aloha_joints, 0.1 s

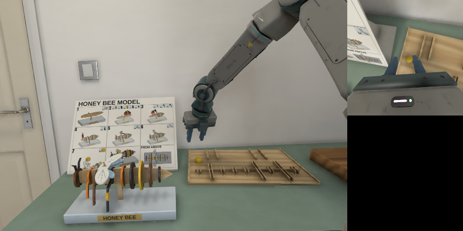R joints 10 41 37 100 118 -26 52, 669 179 113, 49 13 -86, 24 -97 -1, 41. Torso joints 486. Base. Camera -132 263 355, 98 0 -18, -1 -100 -4
[0.177, 0.708, 0.654, 1.745, 2.066, -0.454, 0.908, 0.38, 0.486, 0.000, 0.000, 0.000]

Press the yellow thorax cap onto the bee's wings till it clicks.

[0.128, 0.743, 0.545, 1.756, 1.948, -0.350, 1.008, 0.38, 0.486, 0.000, 0.000, 0.000]
